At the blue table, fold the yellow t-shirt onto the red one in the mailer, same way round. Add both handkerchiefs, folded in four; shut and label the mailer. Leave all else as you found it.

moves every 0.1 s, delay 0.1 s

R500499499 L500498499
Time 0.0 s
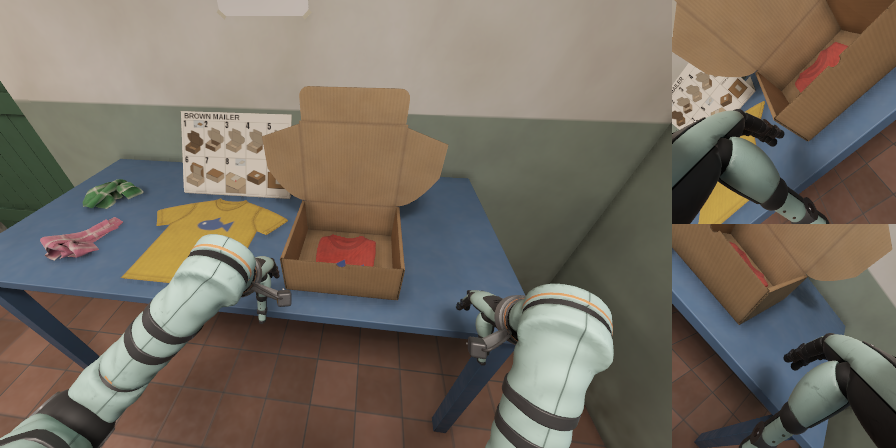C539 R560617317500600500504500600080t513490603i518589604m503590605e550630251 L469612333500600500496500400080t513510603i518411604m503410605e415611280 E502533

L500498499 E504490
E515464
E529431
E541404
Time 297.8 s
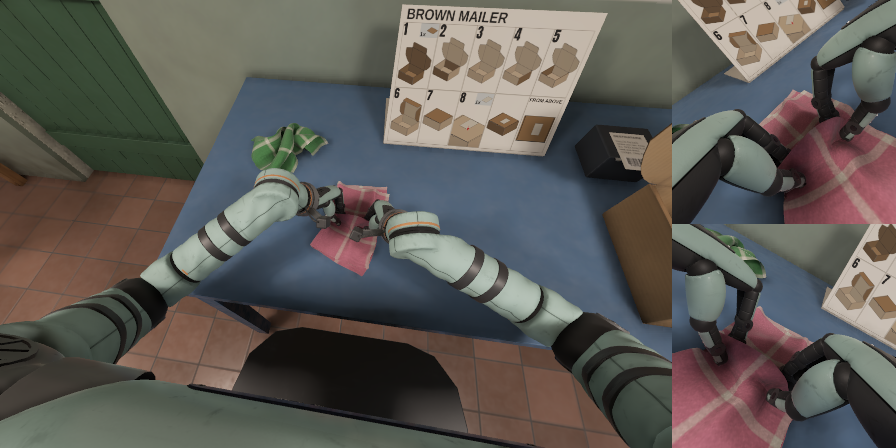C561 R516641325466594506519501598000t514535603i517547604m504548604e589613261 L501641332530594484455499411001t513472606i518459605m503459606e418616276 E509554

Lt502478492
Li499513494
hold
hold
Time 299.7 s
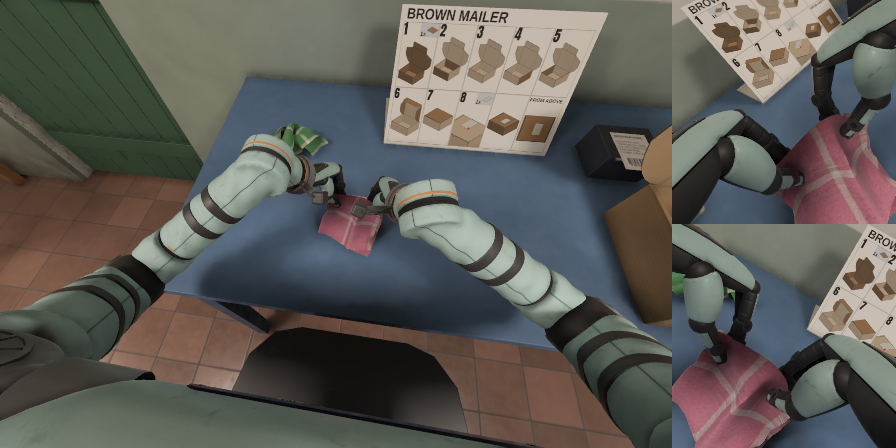C561 R516621325466594506519501598000t514535603i517547604m504548604e587610266 L501622331530594484455499411000t512470605i517458605m502459606e418611284 E509554

R499478499 L500478499e503493511
R500478499 L500478499e503493511
R501477499 L500477499e502490513
R500477499 L500477499e501489513
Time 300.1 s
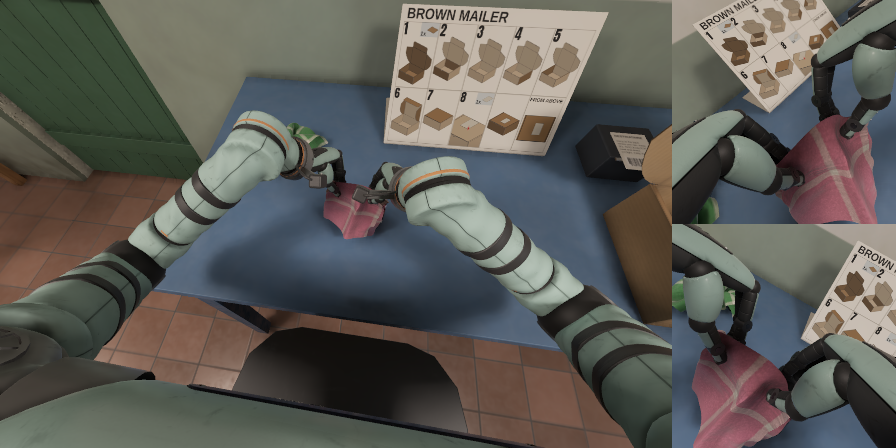C561 R516611325466594506519501598000t514535603i517547604m504548604e585608270 L501612331530594484455499411000t512470605i517458605m502459606e418607289 E509554

R500478499 L500477499
R500479499 L500478499
R500481499 L500481499
R500484499 L500485499
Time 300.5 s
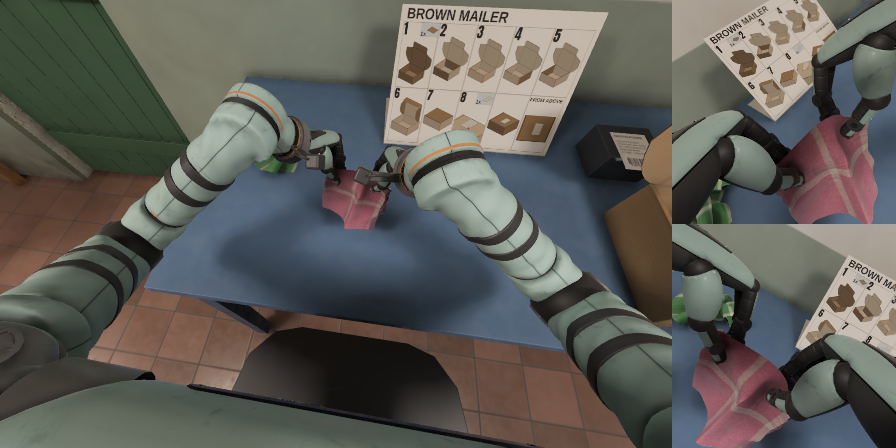C561 R516602325466594506519501598000t514535603i517547604m504548604e582605275 L501603331530594484455499411000t512470605i517458605m502459606e418602295 E509554

R500489499 L500489499
R500494499 L500493499
hold
hold
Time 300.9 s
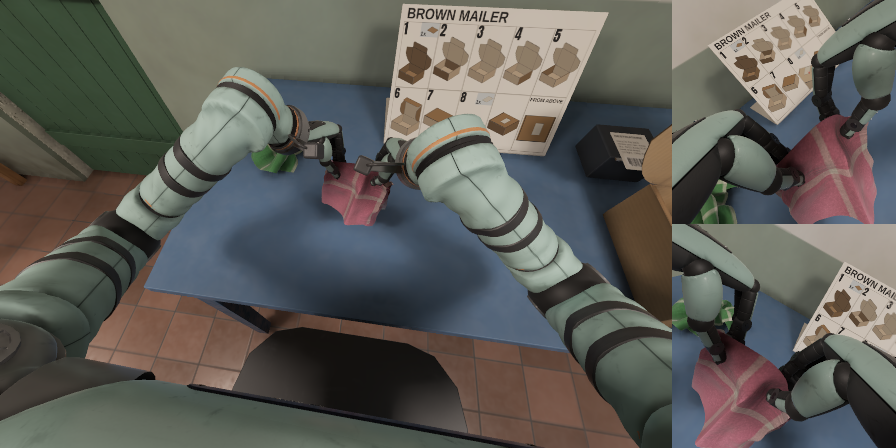C561 R516599325466594506519501598000t514535603i517547604m504548604e581603277 L501599332530594484455499411000t512470605i517458605m502459606e418599297 E509554

hold
hold
hold
R500497499e504497501
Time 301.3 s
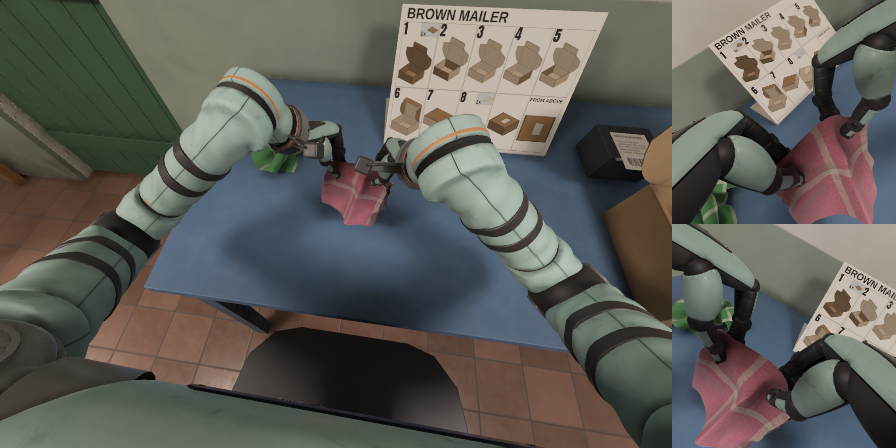C561 R516599325466594506519501598000t514535603i517547604m504548604e581603277 L500599332530594483455499411000t512470605i517458605m502459606e418599297 E509554

R500493498e505491502 L501494499e494488503
R500487498501500500500e506483500 L501486498501500500500e487471506
R500480498e506475498 L500480498e485460505
R500474498e505470499 L499475498e486455504
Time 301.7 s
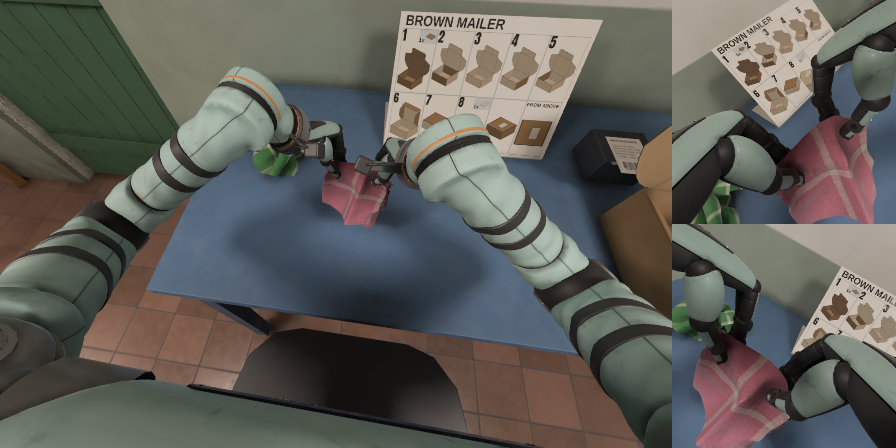C560 R516598327466594507519500598000t514535603i517547604m504548604e583602279 L501599333530594484455500411000t512470605i517458605m502459606e415596300 E509554

R500472498e504469500 L499472498e489455504
R501476499e504472498 L500476499e493463501
R501480499e503475496 L501480500e496469499
R501481499e503477496 L501481500e496471498
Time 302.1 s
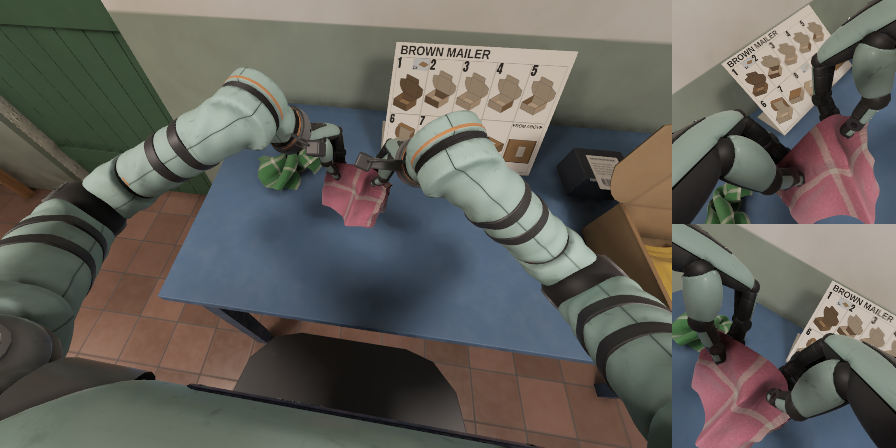C558 R517598331467594507519500598000t514535603i517547604m504548604e586599284 L502598337530594484455500411000t512470605i517458605m502459606e411587306 E509554

R500480499e502477496 L500480499e496471498
R500480499e502476497 L500480499e497471498
R500480499e503476497 L500480499e497471499
R501480499e503476498 L500480499e497470499
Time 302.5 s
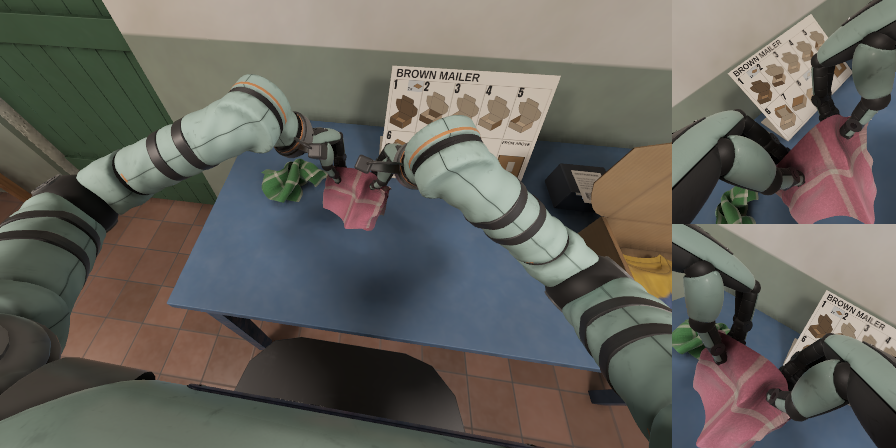C557 R518599334466594507519500598000t514535603i517547604m504548604e587598285 L502599341530594484455500411000t512470605i517458605m502459606e410583309 E509554

R501481499e503476497 L500481499e497469500
R501485499e503478495 L500485499e497472498
R500492499e503485496 L500492499e498480499
R500498499499500500500e502493499 Le499491500
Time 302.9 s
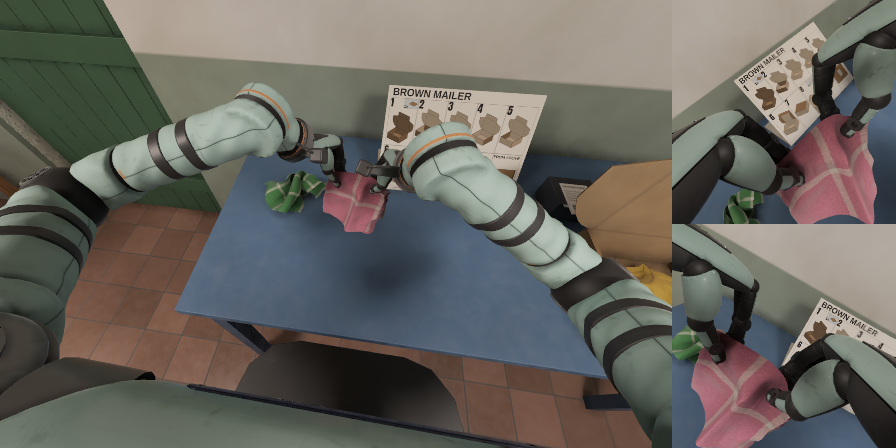C556 R518601337467594507519500598000t514535603i517547604m504548604e589597286 L502601343530594484455499411000t512470605i517458605m502459606e408579311 E509554

L500500499499500500500
hold
hold
L501497499
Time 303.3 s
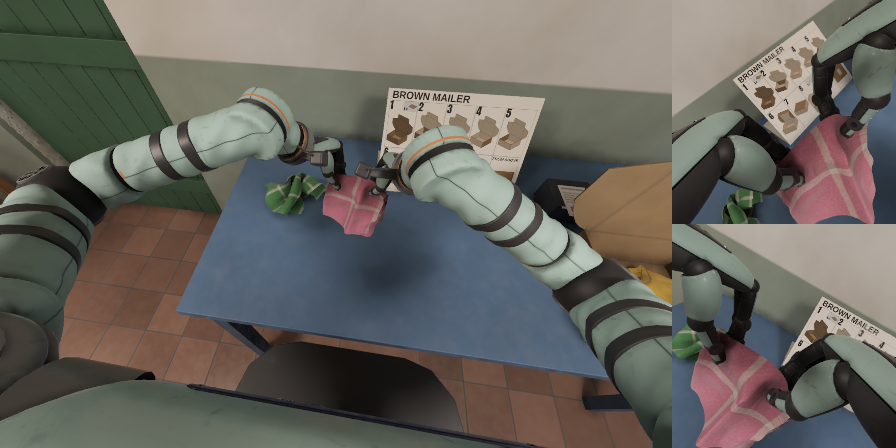C556 R518602337467594505519501598000t514535603i517547604m504548604e589596286 L502602343530594483455499411000t512470605i517458605m502459606e408577311 E509554

hold
B499494500
B497484500
B495474501
